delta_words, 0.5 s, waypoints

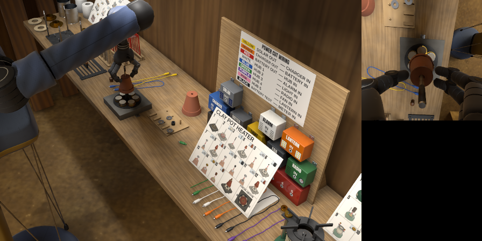R -279 1253 1902, 0 100 -2, -82 -1 -57, 56, tips 0 -40 165, 15 39 166, -15 38 166. Base. Camera 1439, 1 63 78, 100 -1 0

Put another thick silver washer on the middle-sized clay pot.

R right 15 up 31 near 21 close 1t500500500i500500500m500500500 B500500500
